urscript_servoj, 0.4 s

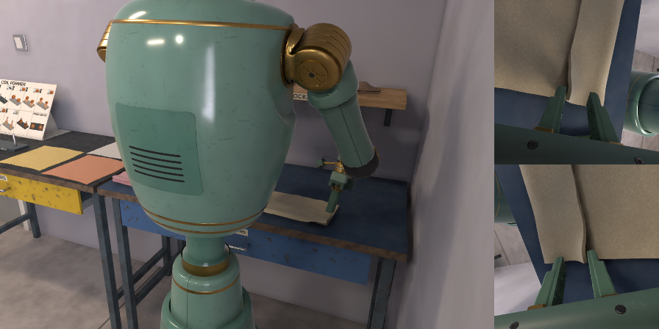R joints 32 17 -29 62 86 -127 -27, 409 -225 818, -37 14 -92, 93 0 -37, 28. L joints 54 10 -84 51 116 -77 -32, 408 10 816, -34 -41 -85, -93 0 37, 28. Torso joints 441. Base. Camera -692 -433 1390, 84 39 -36, 43 -90 2
servoj([0.5629, 0.2933, -0.5018, 1.0855, 1.5084, -2.2183, -0.4644]) # right
rq_move(190) # right
servoj([0.9369, 0.1659, -1.4687, 0.8935, 2.0265, -1.3526, -0.5559]) # left
rq_move(191) # left
set_torso([0.441])
set_base([0.000, 0.000, 0.0000])

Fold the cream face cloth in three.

servoj([0.6124, 0.2855, -0.5130, 1.0799, 1.5013, -2.2402, -0.4437]) # right
servoj([0.9951, 0.1329, -1.4851, 0.8679, 2.0050, -1.3958, -0.5143]) # left
set_base([0.000, 0.000, -0.0001])
